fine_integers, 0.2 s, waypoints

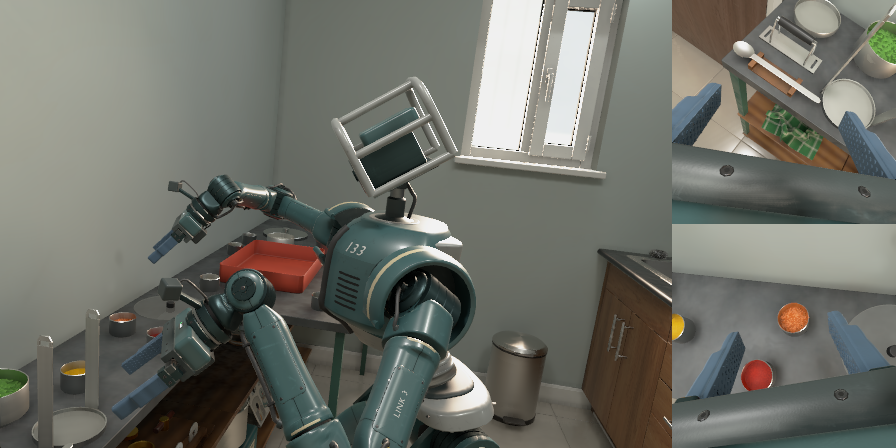R 493 -265 202, 69 -4 -73, -5 -100 1, 78. L 492 256 154, 77 2 -64, 3 -100 0, 110. Base. Camera 415 976 545, -26 -95 -20, -96 24 10
49298,-26495,20205,28956,-653,11544,7829,49199,25604,15399,-28305,-431,-13298,11000,0,0,0

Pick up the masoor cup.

49401,-26508,20064,29054,-373,11367,7829,49194,25598,15413,-28305,-431,-13302,11000,11,4,0
